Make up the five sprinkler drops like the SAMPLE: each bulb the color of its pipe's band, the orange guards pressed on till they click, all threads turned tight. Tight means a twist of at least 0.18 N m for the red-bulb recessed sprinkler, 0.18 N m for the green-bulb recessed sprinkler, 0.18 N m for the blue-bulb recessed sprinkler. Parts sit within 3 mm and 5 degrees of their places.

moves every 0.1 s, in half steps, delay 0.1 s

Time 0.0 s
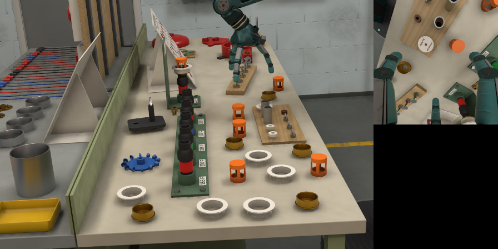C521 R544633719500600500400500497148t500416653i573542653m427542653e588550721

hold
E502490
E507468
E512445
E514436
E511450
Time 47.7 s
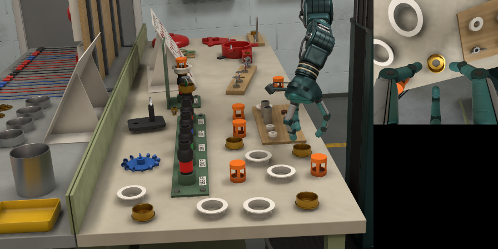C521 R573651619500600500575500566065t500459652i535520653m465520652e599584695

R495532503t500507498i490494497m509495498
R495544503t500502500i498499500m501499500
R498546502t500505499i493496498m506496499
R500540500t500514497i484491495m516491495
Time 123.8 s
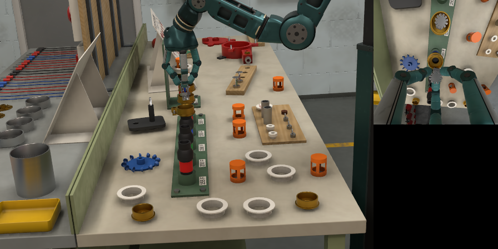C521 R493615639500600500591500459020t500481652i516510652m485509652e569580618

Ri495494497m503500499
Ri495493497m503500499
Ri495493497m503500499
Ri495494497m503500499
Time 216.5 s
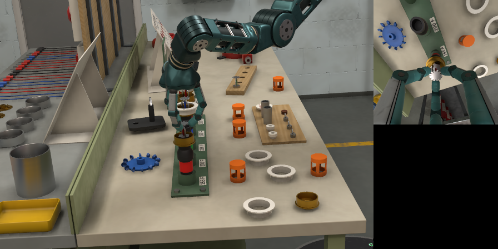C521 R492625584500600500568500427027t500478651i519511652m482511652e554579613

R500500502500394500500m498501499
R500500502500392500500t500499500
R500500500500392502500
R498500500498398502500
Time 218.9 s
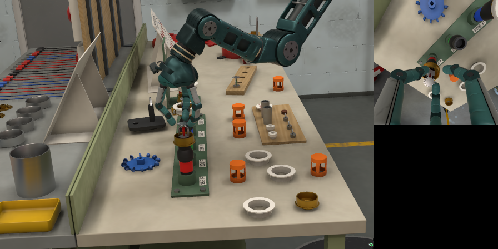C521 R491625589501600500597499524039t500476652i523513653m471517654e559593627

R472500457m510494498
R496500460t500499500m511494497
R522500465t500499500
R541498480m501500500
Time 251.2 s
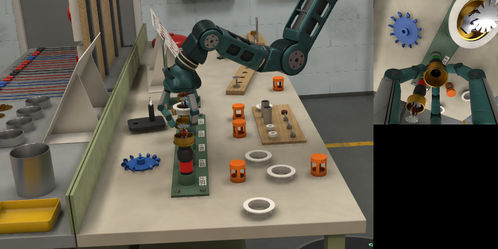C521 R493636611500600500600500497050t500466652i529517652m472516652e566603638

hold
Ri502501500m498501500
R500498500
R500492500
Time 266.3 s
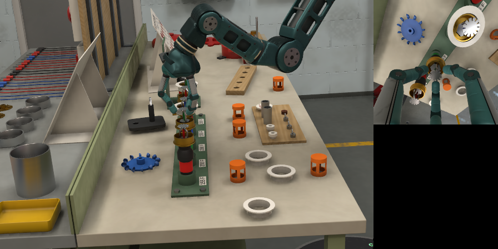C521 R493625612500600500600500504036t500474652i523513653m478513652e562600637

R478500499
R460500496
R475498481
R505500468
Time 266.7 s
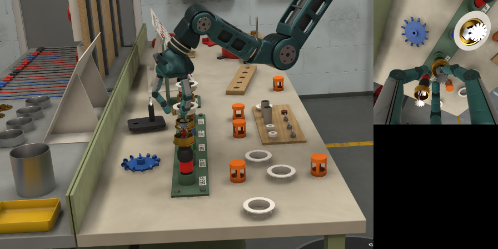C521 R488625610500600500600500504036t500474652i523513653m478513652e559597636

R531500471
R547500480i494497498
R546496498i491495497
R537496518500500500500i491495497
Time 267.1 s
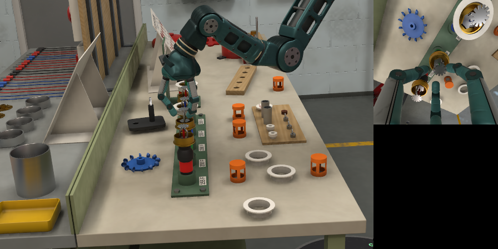C521 R495625607499600500600501504037t500474652i524514653m478513652e564600635

R520500537i497498499
R504504548i501500500
R490504552t500508498
R478502539t500511497
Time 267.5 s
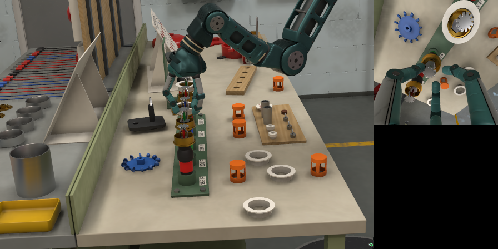C521 R496626615500600500600500505038t500469653i522513652m478513652e565603639

R465498514t500508498
R458500494t500501500
R457500474
R466498462t500498501m509495498
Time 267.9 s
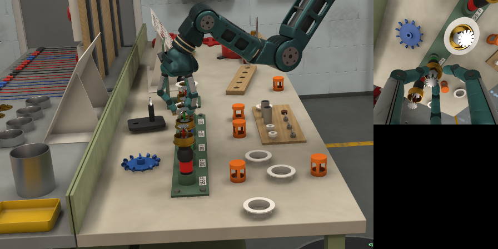C521 R491626615501600500600499505041t500476652i523513652m469518655e561600639

R490496459m510494497
R516498463t500499500
R535498472m501500500
R547500480m499501500
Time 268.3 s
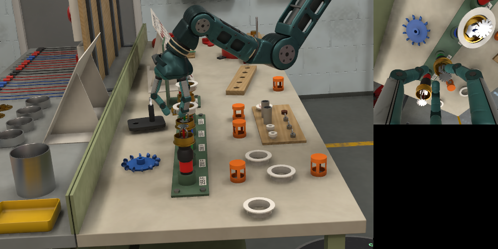C521 R490626608500600501600500504040t500474652i530517654m479512652e560598635

R546500494i491495498
R537500516i491495498m499501500
R520502537i497498499
R504502550i501500500
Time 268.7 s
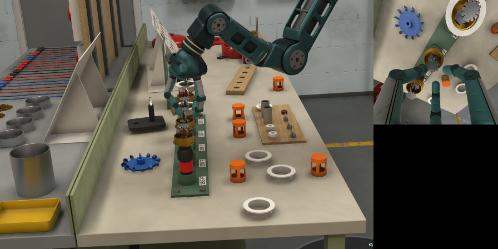C521 R497625608498600499600502505038t500468654i521512652m478513652e566602637

R487504555t500507498
R478502543t500511497
R465498516t500508498
R458500492t500501500
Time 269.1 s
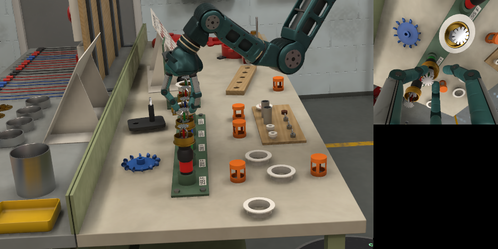C521 R494626617500600500600500504036t500474652i523513652m476514653e564602640

R457500472t500499501
R464498460t500498501m509495498
R488498459m511494497
R516498463
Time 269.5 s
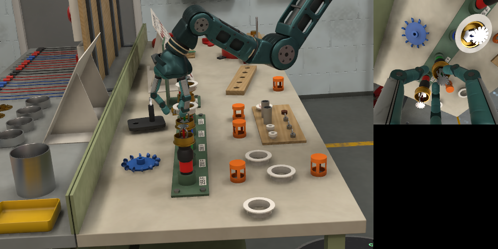C521 R487626611500600500600500504037t500474653i523513652m476514653e559598637

R537498472m501500500
R549498480i495497499
R546498496i491495498m498501501
R537500516i491495497
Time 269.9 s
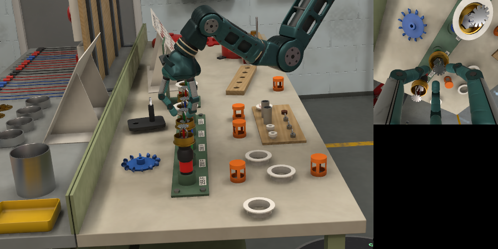C521 R494626607499600500600501504037t500474653i526515654m478512652e562599635

R520504537i497498499
R504504550i501500500
R487504555t500507498
R478502541t500511497
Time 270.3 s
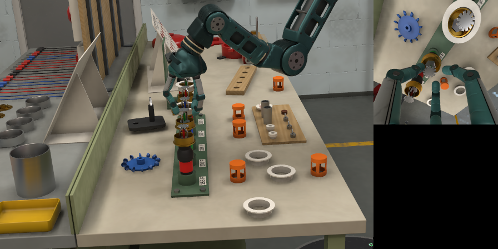C521 R496626615500600500600500505038t500469654i522513652m478513653e565603639

R465496514t500508497
R458500492t500501500
R457500472m503498498
R466498462t500498501m508495497
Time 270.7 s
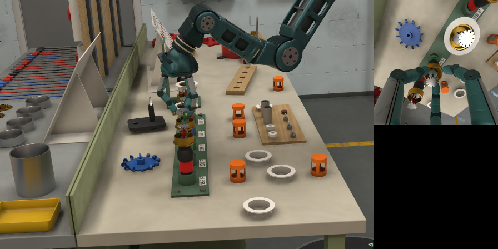C521 R489626614500600500600500505041t500475652i523513652m470517655e560599638

R490496461m510494496
R516498463t500499500m505497498
R535498472m501500500
R547500480
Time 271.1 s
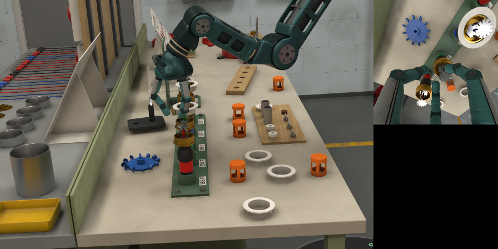C521 R489626609500600501600500504039t500474653i529517654m479512651e559597635

R546500494i491495497m498501501
R537500516i491495497
R520502537i497498499
R504502550i500500501
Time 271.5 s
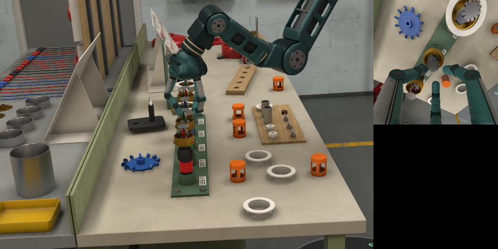C521 R497626609498600499600502505039t500467654i521512652m477513652e566602637

R487504555t500507498i502501501
R478502541t500512497
R465498514
R458500492t500501500
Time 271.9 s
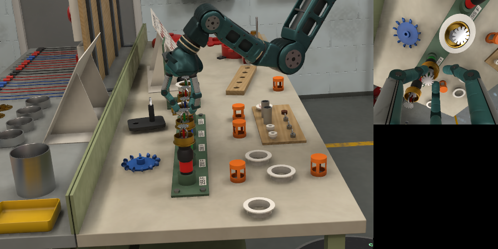C521 R494626617500600500600500504036t500475652i523513653m476514653e564602640

R457500472
R466500462t500498501m509495498
R490500461m511494497
R516500465t500499500m505497499
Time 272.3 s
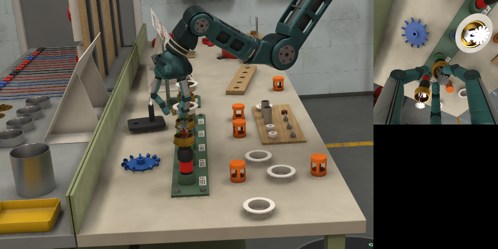C521 R487627610500600500600500504036t500474653i523513653m477513653e559597636

R535498472m501500500
R547498480i495497498
R544496496i492495497m498501500
R537498518i492495497
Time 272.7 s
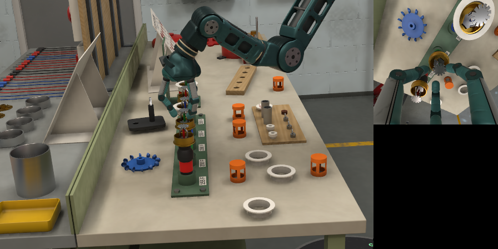C521 R495626607499600500600501504036t500474652i524514653m478513652e564601635

R520502537i497498499
R504502550i500500501
R490504554t500508498
R478502541t500512497
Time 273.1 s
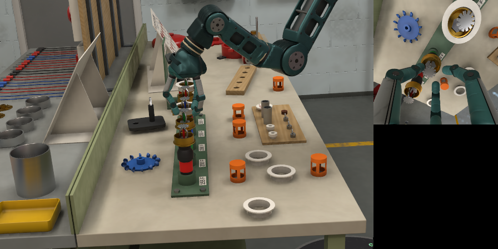C521 R496626613499600500600501505041t500466654i522513652m477513652e566603638

R463498514t500508498i501500500
R456498492t500501500
R459500472t500498501m504498499
R466498462m509495498
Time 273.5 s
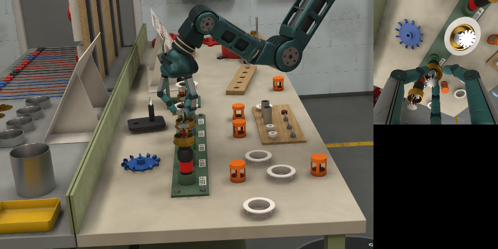C521 R490627615500600500600500505041t500476652i523513653m468518655e562600639

R490498461m511494497
R516498463
R535498472m501500500
R545500480
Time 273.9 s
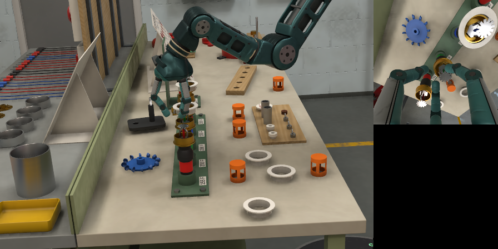C521 R490627608500600501600500504040t500474653i530517655m479512652e561598635

R526500505i491495497
R503502528i491495497m499501500
R493502530i494496498
R495502516i497498499
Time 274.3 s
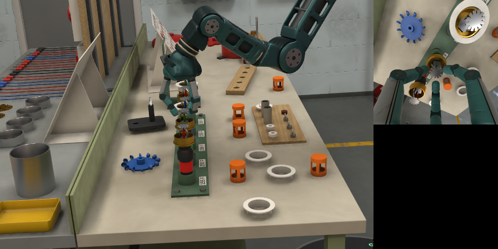C521 R493627611500600500600500504034t500474653i521512652m478513652e563601637

Ri501501500
Ri502501501
Ri503501501
hold
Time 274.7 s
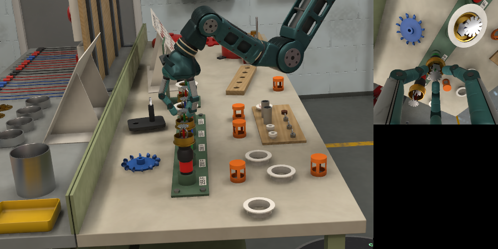C521 R493627611500600500600500504035t500474653i522512652m478513652e563601637

R494500502
R476498501
R462494496
R479496481
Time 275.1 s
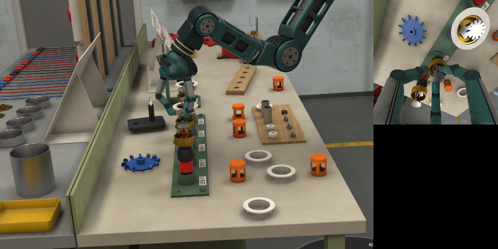C521 R490627612500600500600500504036t500474653i523513652m477513652e561600637

R507500468
R531500471
R545500480i494497498
R546498496i490494497
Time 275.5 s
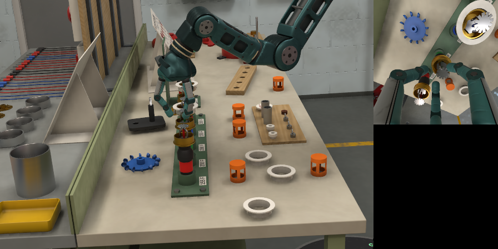C521 R492626607500600500600500504041t500474653i529517654m477513652e562599635

R539498518i490494497
R522502537i497498499
R504502550i501500500
R488504553t500508498i502501501
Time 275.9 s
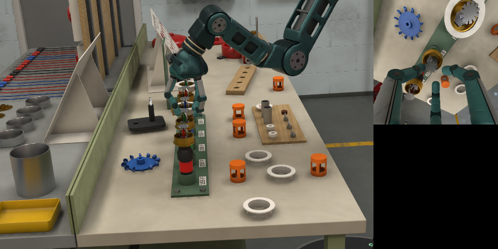C521 R496626611499600500600501505041t500465655i521512652m477513652e566603638

R478502541t500512497
R465498514t500508497
R458500492t500501499
R459500472t500498500
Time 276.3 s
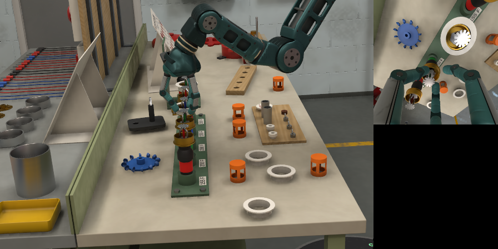C521 R492626616501600500600499505040t500476651i523513653m470518654e562600639

R466500462m509495498
R488502461m511494497
R514500465m505497499
R535496472m501500500
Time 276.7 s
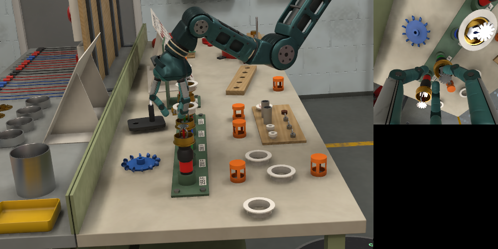C521 R488627609500600501600500504037t500474652i527515654m479512652e559597635

R549498478
R548500494i492495497m498501500
R537502516i491495497
R520502537i497498499
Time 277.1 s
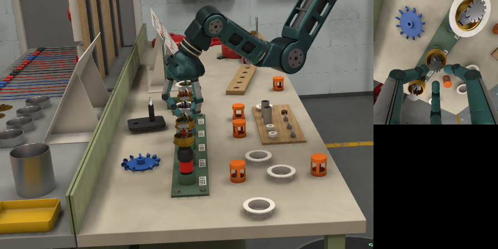C521 R497626608499600500600501504037t500472653i522513652m478513652e565602636

R504502550t500502500i500500501
R487504555t500507499i501501501
R478502543t500512497
R465498516
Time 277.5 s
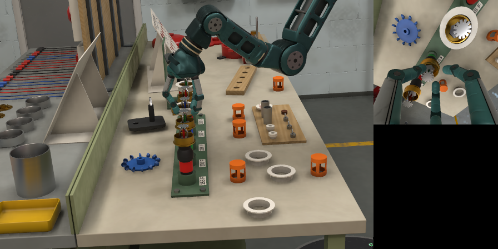C521 R494627617500600500600500504036t500473653i522513653m477513652e565602640

R458498492t500501500
R457500472
R464500462t500498501m509495498
R488502461m511494497
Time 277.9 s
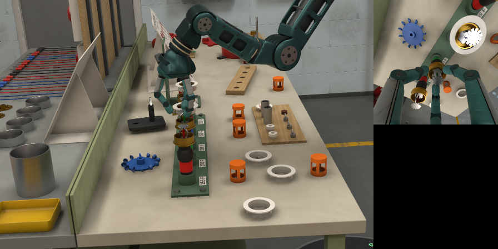C521 R488627613500600500600500505040t500475652i522513653m471517654e560599638

R516500463m506497499
R535498472m501499500
R549498478i496498498m499501501
R546498494i492495497
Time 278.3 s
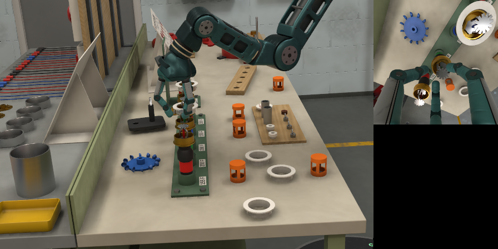C521 R493627607500600500600500504039t500474653i529517654m479512652e562599635

R537500516i491495497
R520502537i497498499
R504502550i500500501
R489504556t500507498i501501501
